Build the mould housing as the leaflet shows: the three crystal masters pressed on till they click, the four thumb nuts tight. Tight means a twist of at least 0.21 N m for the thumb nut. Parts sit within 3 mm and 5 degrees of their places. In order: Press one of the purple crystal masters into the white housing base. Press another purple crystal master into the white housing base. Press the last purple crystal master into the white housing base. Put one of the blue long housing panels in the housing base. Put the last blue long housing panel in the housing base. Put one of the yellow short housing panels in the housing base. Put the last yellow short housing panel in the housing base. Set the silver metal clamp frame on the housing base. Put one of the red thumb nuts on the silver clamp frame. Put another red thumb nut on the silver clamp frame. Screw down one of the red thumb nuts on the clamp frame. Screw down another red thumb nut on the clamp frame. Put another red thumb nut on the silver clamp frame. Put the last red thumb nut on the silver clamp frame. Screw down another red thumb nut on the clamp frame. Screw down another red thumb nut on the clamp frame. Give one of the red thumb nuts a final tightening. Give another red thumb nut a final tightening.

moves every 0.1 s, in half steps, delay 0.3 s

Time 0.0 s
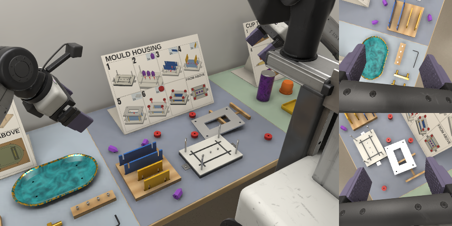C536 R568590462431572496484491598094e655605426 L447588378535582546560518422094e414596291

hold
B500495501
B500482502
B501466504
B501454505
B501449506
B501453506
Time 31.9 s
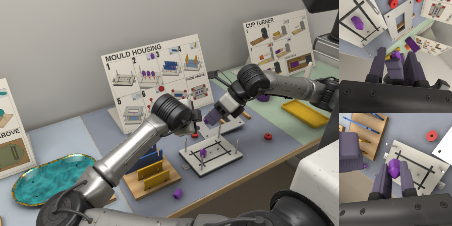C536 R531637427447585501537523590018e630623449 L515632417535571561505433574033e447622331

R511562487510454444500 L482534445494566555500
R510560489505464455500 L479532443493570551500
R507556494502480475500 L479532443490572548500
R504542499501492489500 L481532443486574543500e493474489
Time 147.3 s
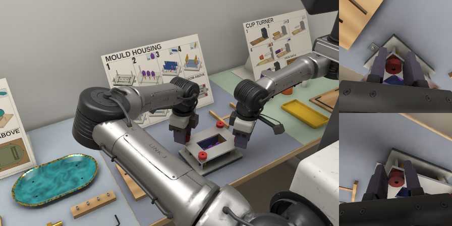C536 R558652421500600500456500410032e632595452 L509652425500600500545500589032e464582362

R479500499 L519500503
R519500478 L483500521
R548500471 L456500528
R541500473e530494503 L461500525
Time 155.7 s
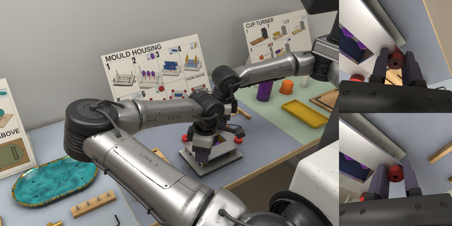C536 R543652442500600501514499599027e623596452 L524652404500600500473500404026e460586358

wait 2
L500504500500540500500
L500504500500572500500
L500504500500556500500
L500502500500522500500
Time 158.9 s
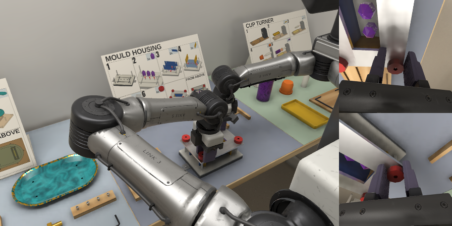C536 R543652442499600501516499599027e623596452 L524652405500600500538500408032e459586357

L552500518
L543500522
L510500516
L468502498
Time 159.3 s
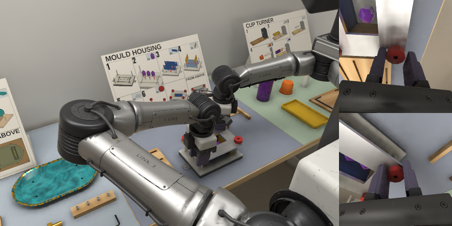C536 R543652442500600501516499599027e624596452 L524652403499600500539501408032e461585359

L447502481
L457500478500500500497
L487498483
L529500501
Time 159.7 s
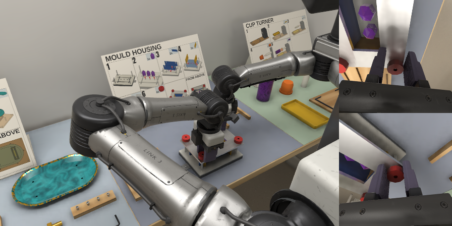C536 R543652442499600501516499599027e623596452 L524652405500600500538500408032e459585357

L552500518e536496544
L542502520e530492536
L512502515e512498513
L470500497
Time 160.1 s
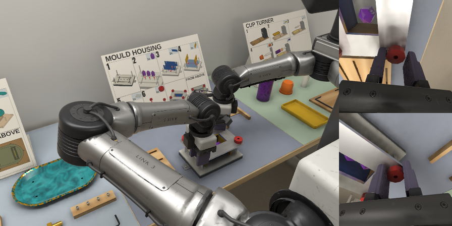C536 R543652442500600501516499599027e624596452 L525652404500600500538500408030e461585359

L446500483
L455500479
L486500485
L527500501
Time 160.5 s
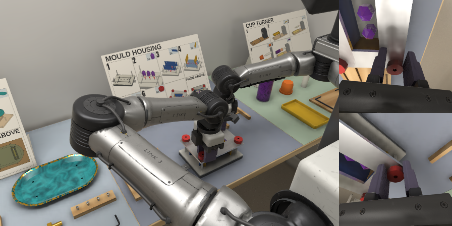C536 R543652442499600501516499599027e623596452 L524652405501600500538499408031e459585357

L553500515
L547500513
L526502504
hold
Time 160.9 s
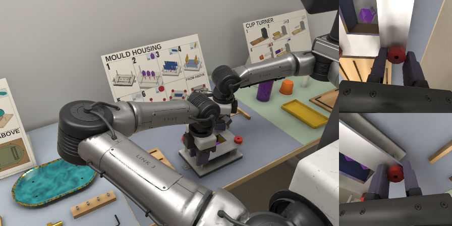C536 R543652442500600501516499599027e624596452 L525652404499600500538500408030e461585359

L505502495
L503502495499502498500
L492502494499512498500
L482504492500524500500
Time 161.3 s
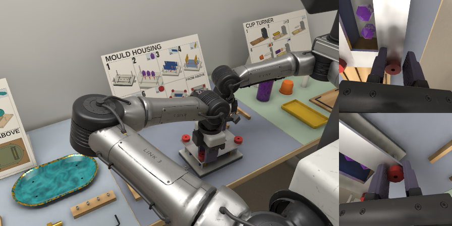C536 R543652442500600501516499599027e624596452 L527652405500600500538500408030e462585361

L480504495500530500503
L487502497500530500490
L494500500500518500500
L498500499
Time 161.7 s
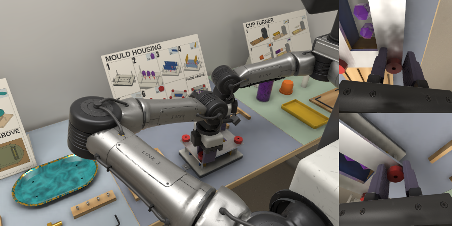C536 R543652442500600501516499599027e623596452 L525652404500600500527500404030e460586358

hold
hold
hold
L500500500500508500500e502492501
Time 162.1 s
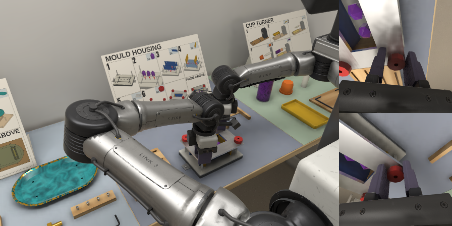C536 R543652442500600501516499599027e623596452 L524652404500600500516500401027e459586358

L500500500500544500500
L500500500500586500504
L500500500500606500500
L500500500500602500500
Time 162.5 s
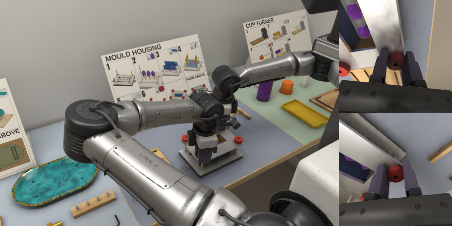C536 R543652442499600501516499599027e623596452 L524652404500600500510500401027e460585358

L502500499500564500500e502498501
L502500499500526500500
hold
hold
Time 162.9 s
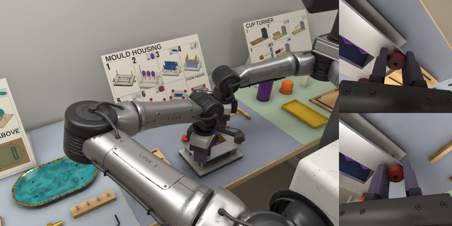C536 R543652442499600501516499599027e623596452 L524652404500600500444500417028e459587357

hold
hold
L500500500500540500500
L500500500500572500500
L502500499500554500500
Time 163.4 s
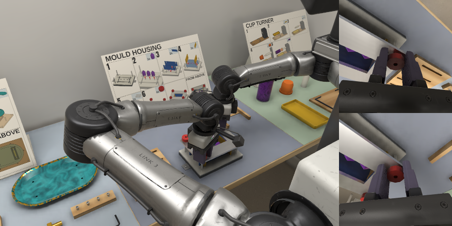C536 R543652442499600501516499599027e624596452 L524652404500600500440500420027e459586358

L501500498500522500500
hold
hold
hold
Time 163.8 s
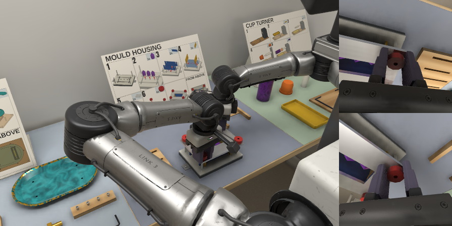C536 R543652442499600501516499599027e624596452 L524652404500600500417500445027e459587358

hold
L501500498500500500510
L501500498500500500505
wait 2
L500500500500484500500
L500502500500456500500
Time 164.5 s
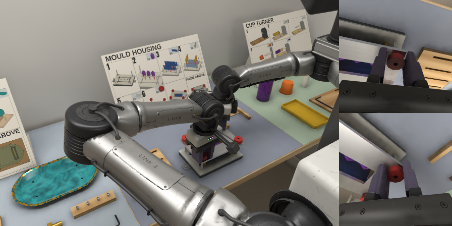C536 R543652442499600501516499599027e624596452 L524652404500600500416500445037e459587358

L500502500500434500500e502492501
L500500500500426500500
L500500500500426500500
L499500498500426500500
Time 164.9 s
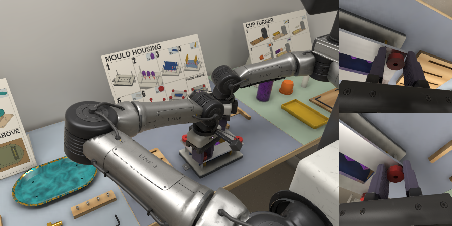C536 R543652442499600501516499599027e623596452 L524653404500600500435500424032e459587358

L501500498500426500500
L501500498500426500500e502494501
L500500500500426500500
L500500500500426500500
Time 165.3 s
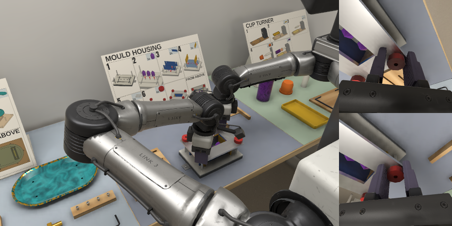C536 R543652442499600501516499599027e623596452 L524652404500600500485500401032e460586358

L507500504500442500500
L521498511500472500500
L508498506
L471498491
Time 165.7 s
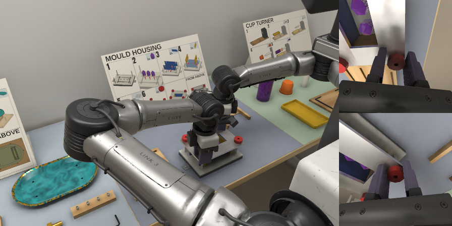C536 R543652442499600501516499599027e624596452 L524652405500600500536500407032e460586358

L454500481
L472500478e480490472
L508500492e505494505
L546500511e528498536
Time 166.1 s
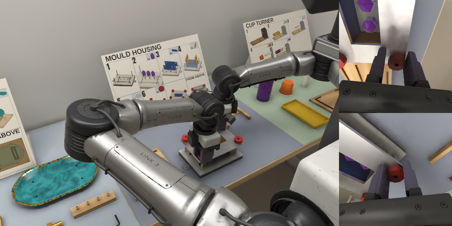C536 R543652442499600501516499599027e623596452 L521652403500600500538500408032e458586356

L551502520
L526500520
L487500507
L454500489
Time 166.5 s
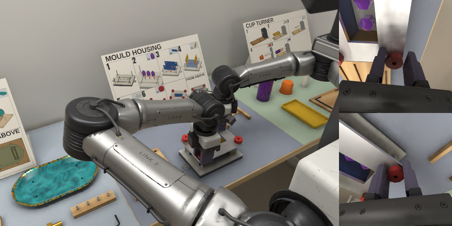C536 R543652442499600501516499599027e623596452 L527652405500600500538500408032e462585360

L449500478
L470500479
L508500492
L546500509
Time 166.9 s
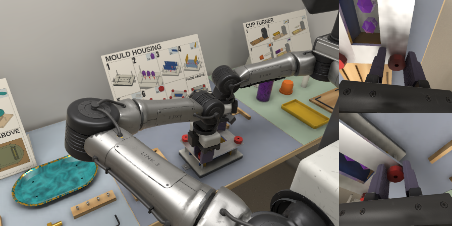C536 R543652442499600501516499599027e623596452 L521652404500600500538500408032e458585356

L549500520
L528502522
L489502507
L453500487e472492464
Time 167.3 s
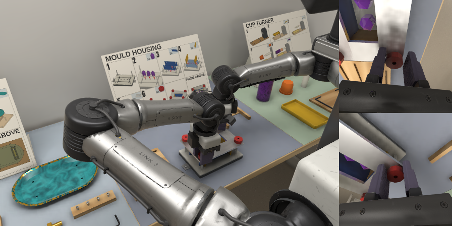C536 R543652442500600501516499599027e623596452 L527652405500600500538500407032e461585360

L447500479
L470498479
L508500492
L546500509
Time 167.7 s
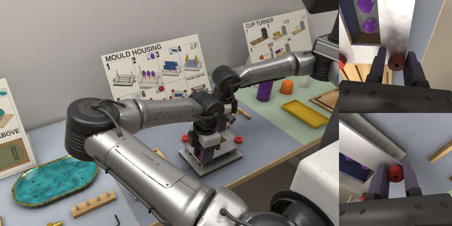C536 R543652442499600501516499599027e623596452 L521652403500600500538500408032e458585356

L552500516
L533500508
hold
hold
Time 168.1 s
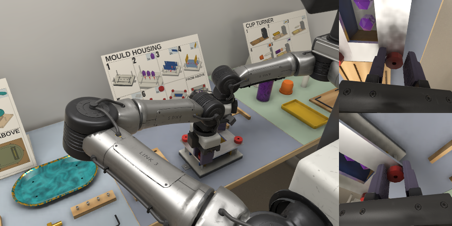C536 R543652442500600501516499599027e624596452 L526652405499600500538500408032e462585360

L503502497
L497502497499506498500
L484504496500520500500
L478504495500528500500
L483502496500530500500
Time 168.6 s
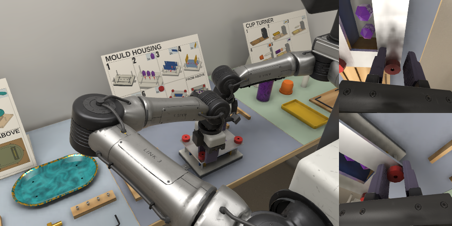C536 R543652442500600501516499599027e623596452 L528652405500600500537500407032e462585360

L491500498500524500488
L498500499500512500500
hold
hold
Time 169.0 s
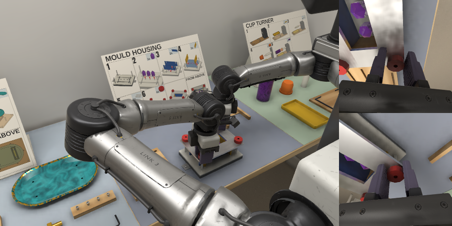C536 R543652442500600501516499599027e623596452 L524652404500600500517500401032e460586358

hold
hold
L500500500500524500500
L500500500500566500500e502498501
L500500500500598500500
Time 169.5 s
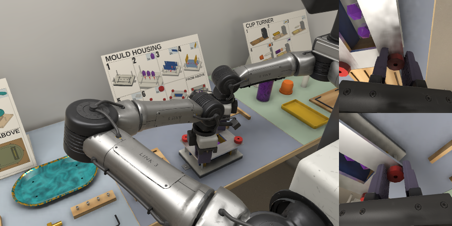C536 R543652442500600501516499599027e623596452 L524652404500600500516500401026e460586358

L500500500500610500500
L500500500500586500500
L500500500500544500500
hold
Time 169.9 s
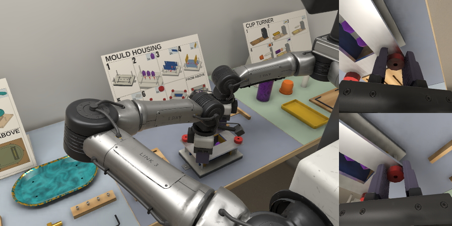C536 R543652442499600501516499599027e623596452 L524652404500600500466500406027e459587358

hold
L502500499500540500500e500496500
L502500499500572500500
L502500499500556500500
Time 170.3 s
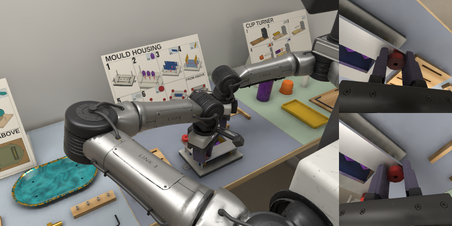C536 R543652442499600501516499599027e623596452 L524652404500600500440500420027e459587358

L500500500
hold
hold
L500500500500502500510
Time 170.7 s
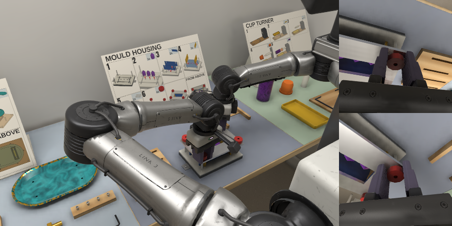C536 R543652442499600501516499599027e623596452 L524652404500600500417500444027e459587358

L500500500500502500505
hold
hold
hold
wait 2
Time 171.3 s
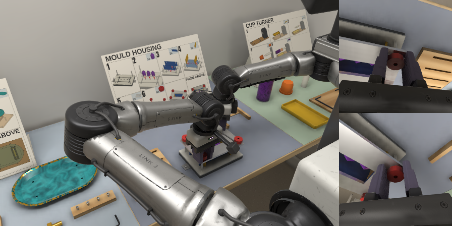C536 R543652442499600501516499599027e623596452 L524652404500600500416500445036e459587358

hold
L501502498500484500500
L501502498500454500500
L500500500500432500500
L500500500500426500500e502494501
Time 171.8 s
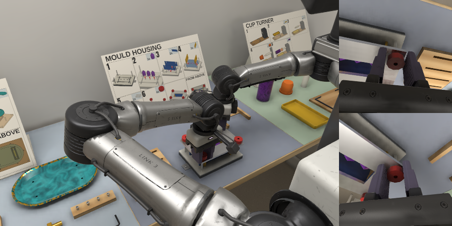C536 R543652442499600501516499599027e623596452 L524652404500600500417500444032e459587358

L500500500500426500500
L501500498500426500500
L499500498500426500500
L499500498500426500500e499492498
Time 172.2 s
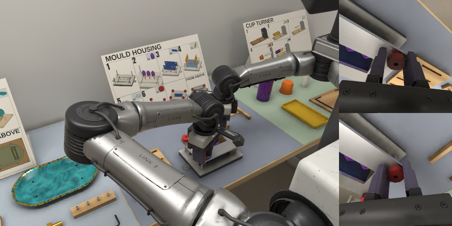C536 R543652442499600501516499599027e623596452 L524652404500600500459500409032e460586358

L500500500500428500500
L502500499500428500500
L509500504500442500500
L521498511500472500500
